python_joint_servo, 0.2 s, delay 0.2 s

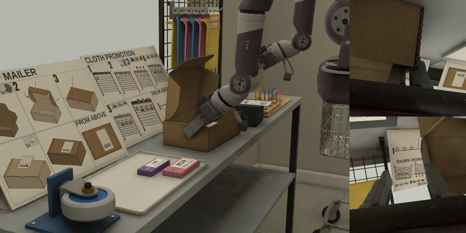R joints 26 9 59 108 -48 -57 4, 459 -228 185, 81 30 -50, -34 94 1, 60. L joints -16 25 68 82 13 -41 -1, 493 100 57, 71 -5 -70, 6 100 -1, 13. Torso joints 756. Base. Camera -54 1307 415, 43 -87 -23, -90 -44 0
right.servo_j([0.455, 0.156, 1.021, 1.886, -0.843, -0.996, 0.078])
right.gripper.move(0.060)
left.servo_j([-0.277, 0.436, 1.185, 1.429, 0.228, -0.708, -0.013])
left.gripper.move(0.013)
torso.move(0.756)
base.move(0.000, 0.000, 0.000)

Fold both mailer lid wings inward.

left.servo_j([-0.299, 0.424, 1.197, 1.453, 0.304, -0.731, -0.013])
left.gripper.move(0.010)
